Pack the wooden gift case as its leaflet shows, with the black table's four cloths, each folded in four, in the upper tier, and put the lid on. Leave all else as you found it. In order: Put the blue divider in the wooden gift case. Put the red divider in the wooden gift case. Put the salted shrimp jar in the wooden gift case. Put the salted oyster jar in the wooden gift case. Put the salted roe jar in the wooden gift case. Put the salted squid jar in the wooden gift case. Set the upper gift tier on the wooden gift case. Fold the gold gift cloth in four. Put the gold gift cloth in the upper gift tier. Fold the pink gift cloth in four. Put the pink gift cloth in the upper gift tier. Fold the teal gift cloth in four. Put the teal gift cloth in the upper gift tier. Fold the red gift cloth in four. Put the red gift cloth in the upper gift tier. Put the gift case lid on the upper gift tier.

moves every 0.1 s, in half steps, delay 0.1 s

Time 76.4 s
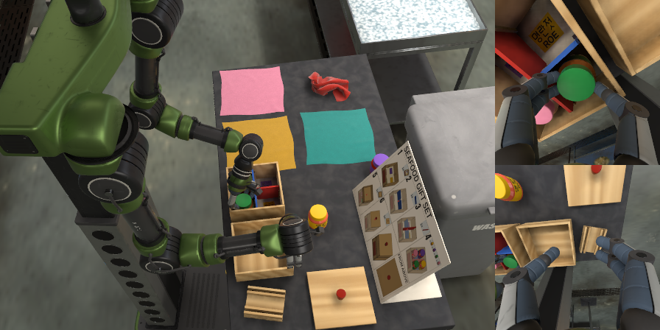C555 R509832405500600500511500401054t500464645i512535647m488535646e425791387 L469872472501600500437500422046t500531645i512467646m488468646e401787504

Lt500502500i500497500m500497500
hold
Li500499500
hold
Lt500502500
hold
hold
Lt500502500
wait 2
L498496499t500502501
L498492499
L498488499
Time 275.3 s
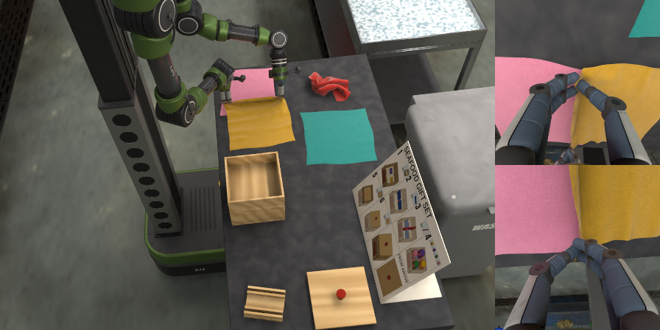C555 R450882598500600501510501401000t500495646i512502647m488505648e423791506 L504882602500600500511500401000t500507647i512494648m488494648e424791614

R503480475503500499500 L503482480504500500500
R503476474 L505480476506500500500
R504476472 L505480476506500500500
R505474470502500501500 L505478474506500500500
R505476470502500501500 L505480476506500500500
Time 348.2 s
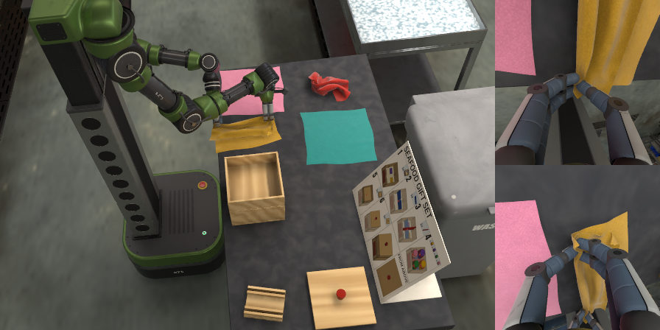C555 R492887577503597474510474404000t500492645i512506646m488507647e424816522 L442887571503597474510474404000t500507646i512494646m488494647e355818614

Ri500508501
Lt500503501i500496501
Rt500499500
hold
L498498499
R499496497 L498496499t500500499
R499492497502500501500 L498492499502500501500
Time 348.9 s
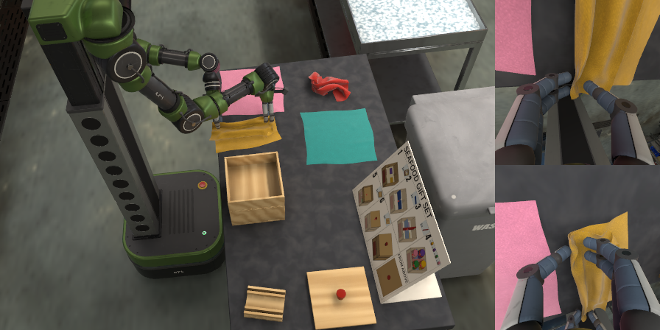C555 R492887577503597474510474404019t500482646i512517647m488517647e424816522 L442887571503597474510474404018t500518646i512483647m488483646e355818614

R499486497504500501500 L501486498504500500500
R495476496510500502500 L501476496510498502500
R492470493515500501500 L503468492515498501500
R486470480518500502500 L508470484518500502500
R484476468520500503500 L512476473520500503500
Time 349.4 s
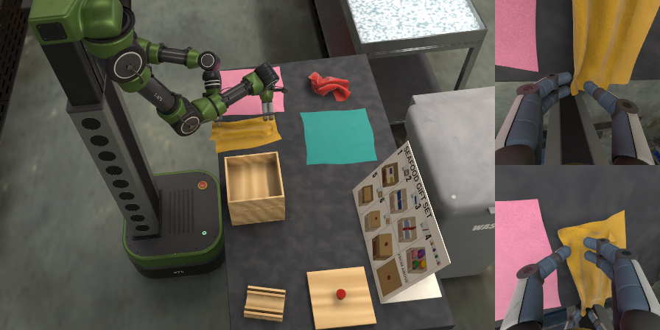C555 R491883576502598480510480403019t500482645i512517647m488517647e423817520 L442883571502598480511480403018t500518645i512483647m488483646e355818616

R478486456520500503500 L516486461520500503500
R476494449520500503500 L519492454520500503500
R474502448518500502500 L517500453518500502500
R476508451516500502500 L517506455516500502500
R478518460513500500500 L513516464513500500500
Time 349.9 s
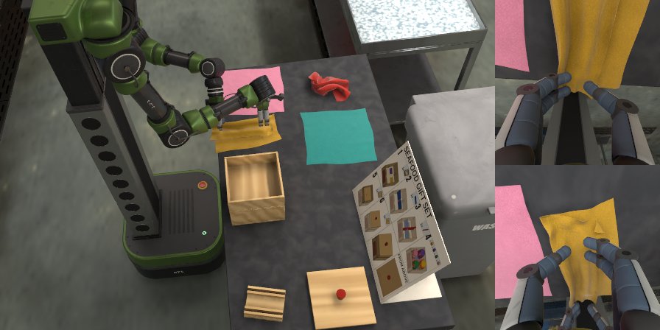C555 R487880568501600494511494401019t500482645i512517647m488517647e414820511 L445880564500600494511494401018t500518645i512483647m488483646e364820619

R481524470508500501500 L509524476
R487526483 L505526487504500500500
R491522490 L503522492
hold
hold
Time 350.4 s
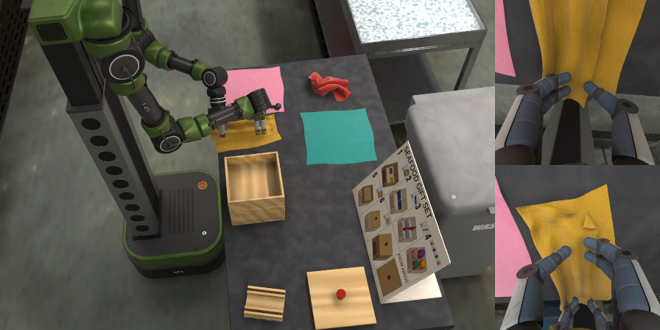C555 R483885562500600500511500401019t500482645i512517647m488517647e409822506 L447885559500600500511500401018t500518645i512483647m488483646e371821618

R498500499
L498500499
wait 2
R499502502 L499502502
R499504504 L499506504
R497510508502500501500 L498512506
R497514509 L497514508
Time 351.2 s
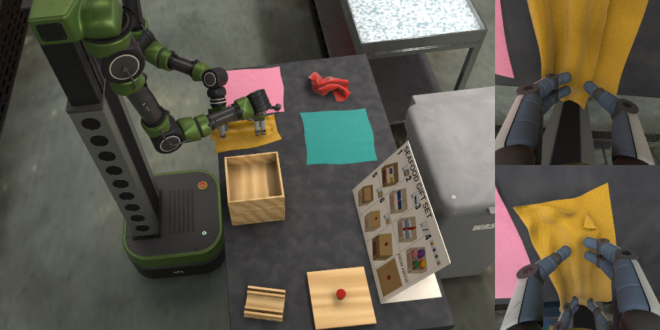C555 R483886562500600500511500401019t500482645i512517647m488517647e409822506 L448886559500600500511500401018t500518645i512483647m488483646e371821618

R495514507 L497514508
R496510505 L497512508
hold
R497502501
hold
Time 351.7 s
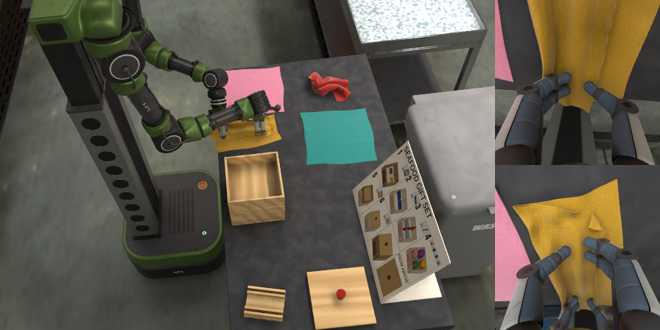C555 R483889564499600500511500401019t500482645i512517647m488517647e409822507 L447889560500600500511500401018t500518645i512483647m488483646e370821618

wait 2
R501500498 L500500496
R502500494 L502500494
R503500491 L505500487
R507500486 L508500484
R509500482 L510500478
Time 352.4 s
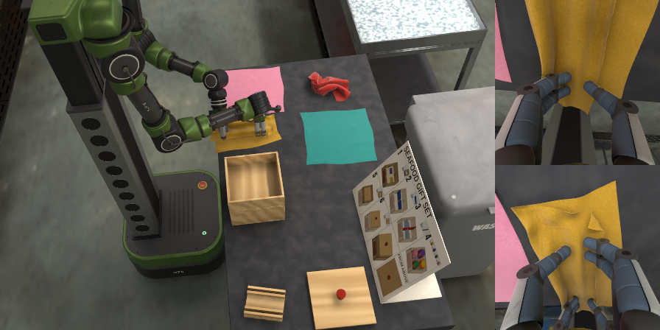C555 R483889563500600500511500401019t500482645i512517647m488517647e409822507 L448889559500600500511500401018t500518645i512483647m488483646e371821618

R511498481 L513500475
R510498478 L514500473
R512500479 L515500471
R510500478 L516500474
R511500481 L516498474i500501499
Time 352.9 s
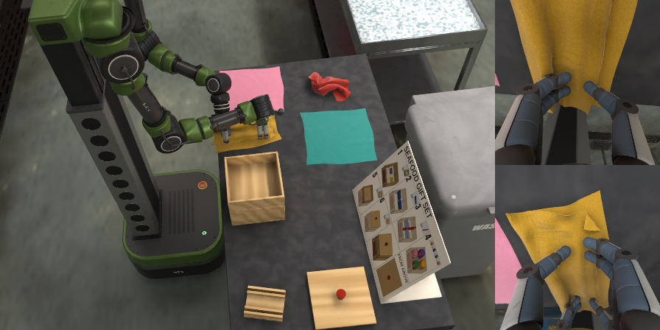C555 R486889559499600500511500401018t500482646i512517647m488517647e410822506 L451889554500600500511500401018t500518645i512483647m488483646e375822616

R511500481 L513498475
R511498483 L513500477
R507498486i500501500 L508500484
R503500491 L506500489i500499500
Li500499501
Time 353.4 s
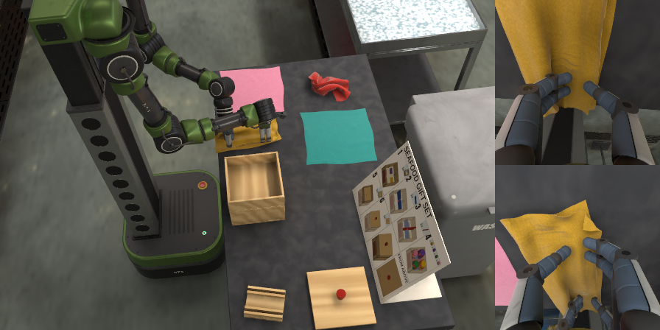C555 R488889555499600500511500401018t500482646i512516647m488517647e411821506 L454889549500600500511500401017t500518645i512484646m488483646e380823613

R499500497
Lt500497499i500502499m500503499
Ri500502500 Lt500494498i500505498m500505498
Lt500493497i500506498m500506498
Ri500502501 Lt500495498i500504499m500504499
L498498499t500505503i500496502m500496502
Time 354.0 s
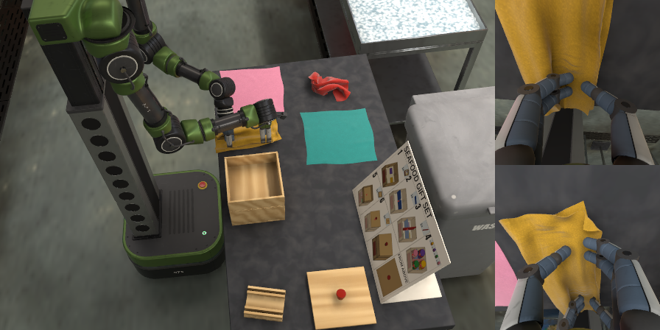C555 R488889555499600500511500401018t500482646i512517646m488517646e411821506 L454889549500600500511500401009t500513643i512487645m488487645e381823613

Lt500507503i500495502
hold
hold
hold
R498488499 L498490499
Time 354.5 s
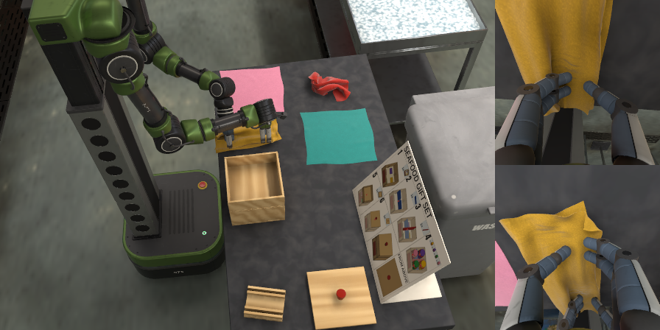C555 R488889555500600500511500401018t500482646i512517647m488517646e411821506 L454889549500600500511500401017t500518645i512483647m488483647e381823613

R499472497 L498478499500502500500
R503446492501502498500 L494464500502506501500
R507424486500504500500i500499500 L489456500504512500500
R514406473500508500500 L481460499508520501500
R520400463500510500500 L475470499513526500500
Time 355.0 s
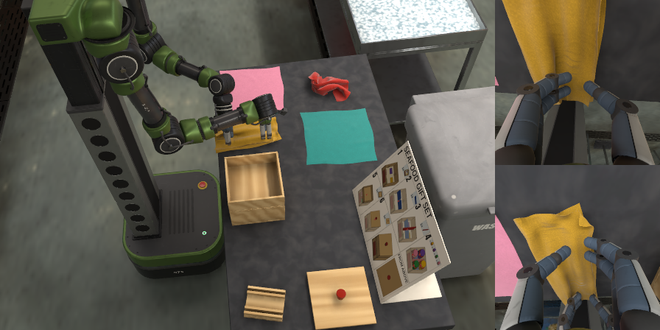C555 R489882554500600501510501400019t500482646i512518647m488517647e410822505 L454884549500600501508501400018t500518645i512483647m488483647e380823613

R525398454500514500500 L471482498517532500500
R529398451500514500500 L468488499519534501500
R529398449500514500500 L467490498520536499500
R528400446499514502500 L466490500518536498500
R528410440497516501500 L464490500518536496500
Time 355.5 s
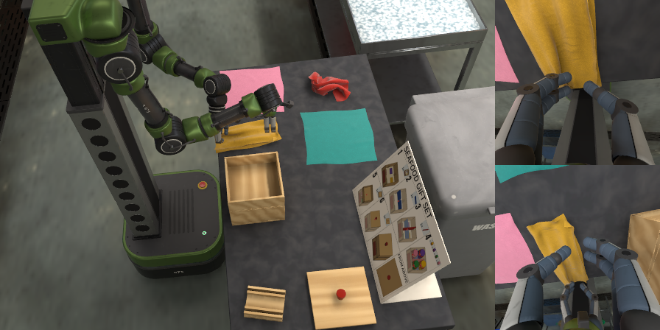C555 R495858543500600501500501400019t500482646i512517647m488517647e412821504 L447879549503599514483514402018t500518645i512483647m488483647e382823613

R527424431497518501500 L464492500518536496500
R529446417498520499500 L464492500517536495500
R527464403500522500500 L467492498517538495500
R526480395500522500500 L467492498517536494500
R528488389500522500500 L468494499516536491500
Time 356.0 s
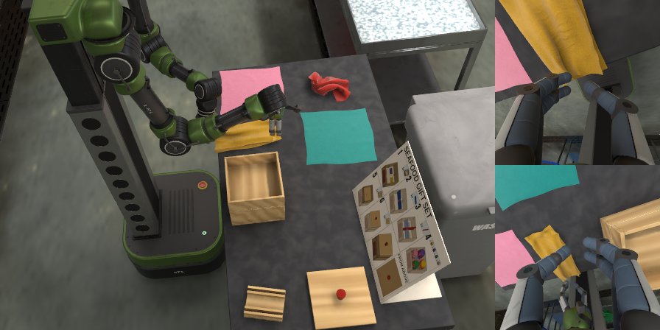C555 R501845526500600501485501401019t500482646i512517647m488517647e418820502 L440878549512596524458527413018t500518645i512483647m488483647e382823614

R529490387498522499500 L470498500516536491500
R529490387498524499500 L474502501514536490500
R526490388497524501500 L480506501514536490500
R526492388499524502500 L482510502514536490500
R524492387498522499500 L484512503513536488500
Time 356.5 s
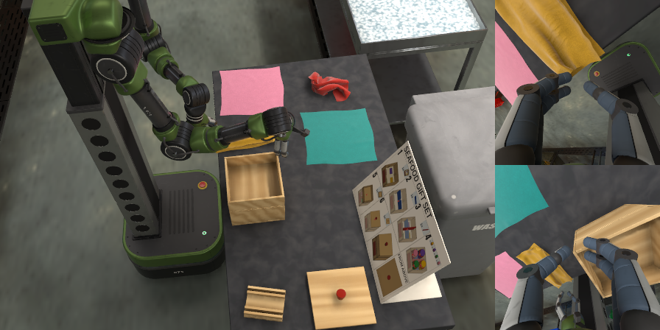C555 R506843504500600501470501405019t500482646i512517647m488517647e421819497 L436878549525592530441539429018t500518645i512483647m488483647e381822615

R521494386498522499500 L482512502513536488500
R515496384498522499500 L482512502511538487500
R511498385498524499500 L482512502511538487500
R506500385498524499500 L483514505510536484500
R504500384498524499500 L484512503508536484500
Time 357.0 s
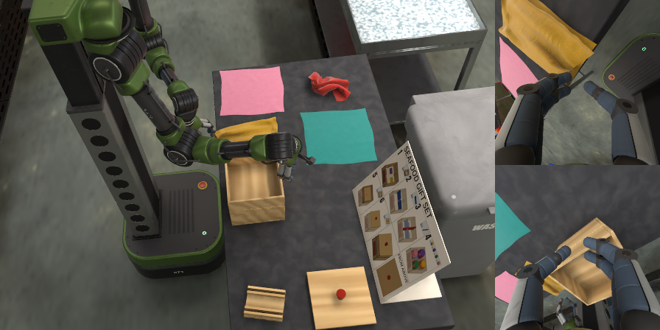C555 R510842477500600501453501412019t500482646i512517647m488517647e426817490 L433880550543586528428552453018t500518645i512483647m488483647e381822618

R502502384498522499500 L483512505508536484500
R504502384500522500500 L483512505508536484500
R504500384500522500500 L486514503506536483500
R504500384498522499500 L490520505506536483500
R504500384498522499500 L498528506504534482500
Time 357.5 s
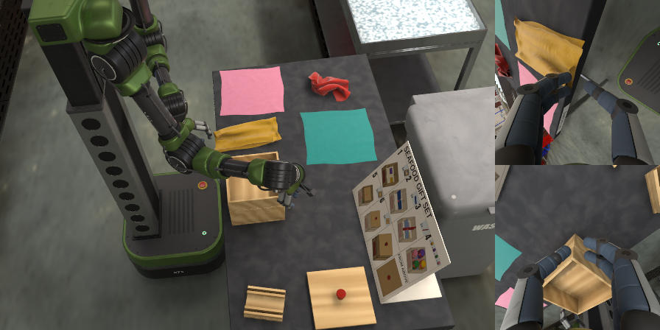C555 R511843454500600502440501420019t500482646i512517647m488517647e429814481 L430883550558579520426562474018t500518645i512483647m488483647e380822624

R504500384498522499500 L508536507504532484500
R505500389498522499500 L514536507502524488500
R503500399498520499500 L518530504501518492500
R501500422498516499500 L511518504
R499498444498512499500
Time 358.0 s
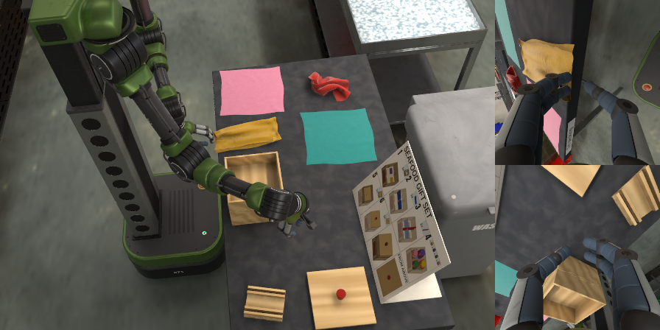C555 R512844428500600501427501431019t500482646i512517647m488517647e434809470 L433890551569571508429570492018t500518645i512483647m488483647e380821628

R500498472
R498496489 L497500501
L497500501
hold
L497500501501500498500
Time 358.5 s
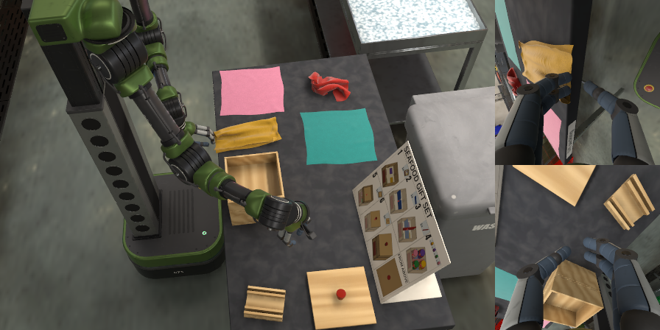C555 R512844422500600500425501434019t500482646i512517647m488517647e435807466 L433891551570571507429570492018t500518645i512483647m488483647e379821628

hold
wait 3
R497498503
R496498505 L499500504
hold
hold
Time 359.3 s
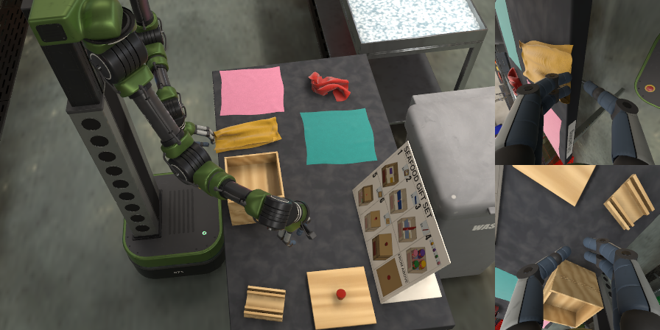C555 R512844423500600500425500434019t500482646i512517647m488517647e435808466 L433891551570571508430571493018t500518645i512483647m488483647e379821628

hold
Lt500492500i500489500m500489500
Lt500491500i500484502m500485502
Li500480503m500480503
Li500480502m500480502
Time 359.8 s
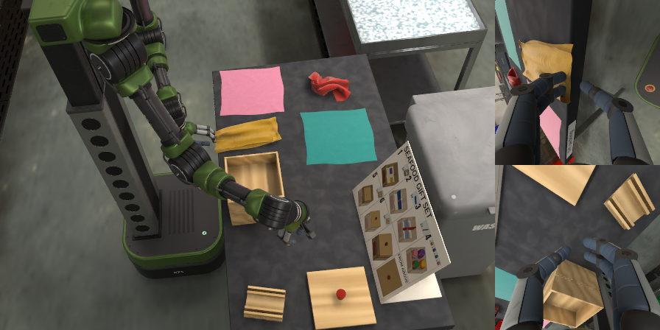C555 R512844423500600500425500434019t500482646i512517647m488517647e435808466 L433891551570571508430571493022t500511645i512472648m488472648e379821628

Li500479500m500479500
Li500479499m500479499
Li500479497m500479497
Li500484497m500484497
Li500490498m500490498
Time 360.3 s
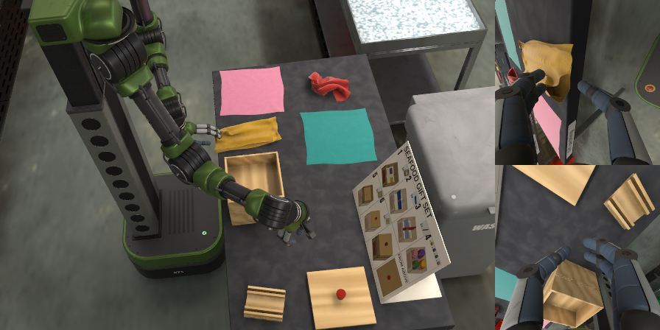C555 R512844423500600500425500434019t500482646i512517647m488517647e435808466 L433891551570571508430571493051t500509645i512441648m488441648e379821628

hold
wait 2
L501502503
L506504502
L509510503498500499500
L514512503
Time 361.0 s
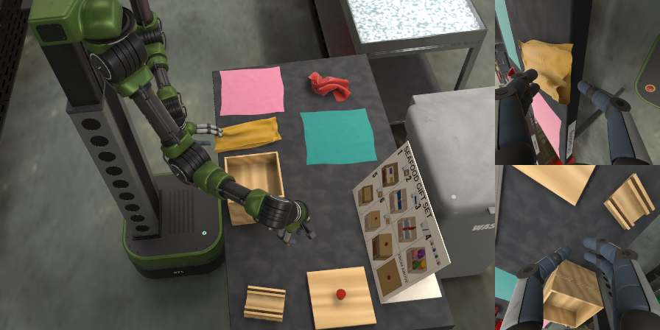C555 R512844423500600500425500434019t500482646i512517647m488517647e435808466 L434891551570571508430571493057t500509645i512434647m488435647e379821628

L519512505
L521508506
L521502506
L519496505
L514490503
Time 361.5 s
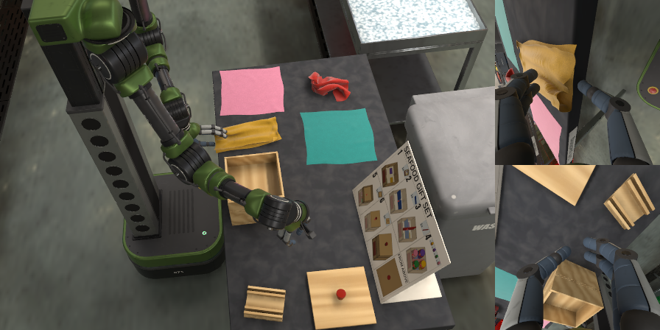C555 R512844423500600500425500434019t500482646i512517647m488517647e435808466 L438893552570571507430571492057t500509645i512434647m488435647e379821627

L508488501
hold
hold
Lt500498499
L497498501t500496499
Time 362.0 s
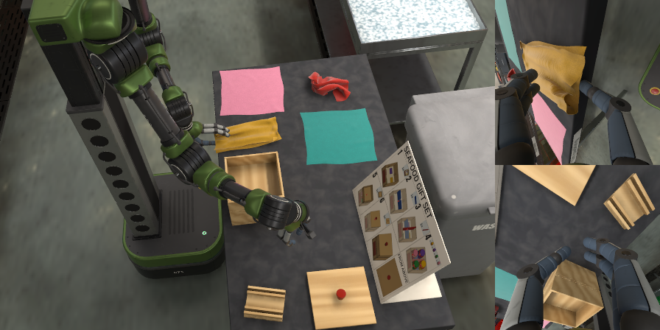C555 R512844423500600500425500434019t500482646i512517647m488517647e435808466 L440892552570571507430571492059t500510646i512434647m488435647e378821626

Lt500495499
Lt500494498
L499498502t500494498
L499494502
L501492503t500496498
L501488503
L502488501t500497497
L504486501t500497497
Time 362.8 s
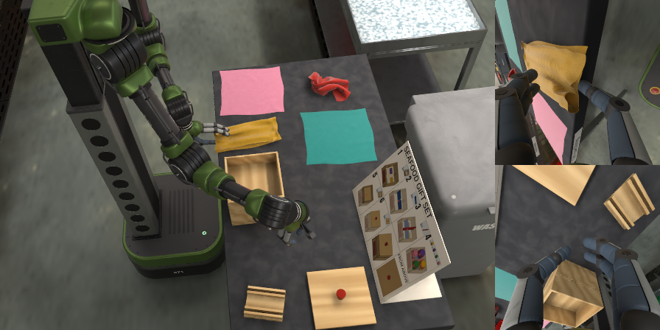C555 R512844423500600500425500434019t500482646i512517647m488517647e435808466 L440891552570571507430571492057t500509645i512434647m488435647e378821626

L504488501
L506488502t500499500
Lt500498501
L506492502t500497502
Lt500495501
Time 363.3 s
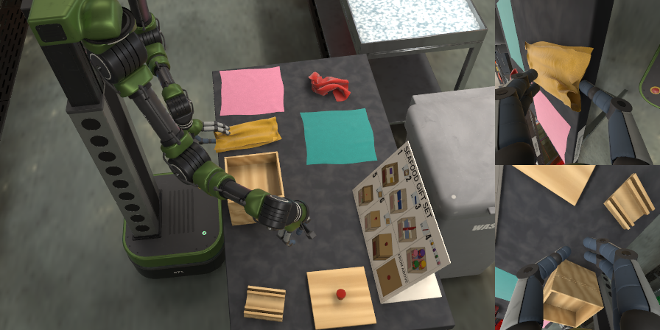C555 R512844423500600500425501434019t500482646i512517647m488517647e435808466 L440889552570571507429570492059t500511646i512434647m488435647e378821626

Lt500493500
Lt500490497
Lt500488494
Lt500488492
Lt500490493
L504496501t500490492
